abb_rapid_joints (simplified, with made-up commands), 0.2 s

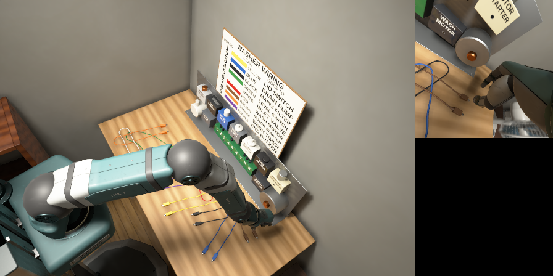R joints 35 65 94 -16 -12, 556 -343 91, -6 -11 -99, 90 -44 0, 15, tips 15 26 124, 15 68 125, 6 44 74. Torso joints 860. Base. Camera 110 -425 1134, 44 40 -80, 73 -68 7
MoveAbsJ [35.4,64.6,93.6,-15.8,-11.8], v10, fine, tool0;
g_MoveTo 14.8;
Set_thumb [15.4,26.0,124.0];
Set_index [15.3,67.8,125.3];
Set_middle [6.3,43.6,74.4];
Set_torso [859.5];
Set_base [0.0,0.0,0.0];

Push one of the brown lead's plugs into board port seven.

MoveAbsJ [35.5,70.6,89.5,-17.3,-10.6], v200, fine, tool0;
Set_thumb [15.5,26.0,124.0];
Set_index [15.1,68.1,125.3];
Set_middle [6.2,43.6,73.9];
Set_base [0.3,0.0,0.0];
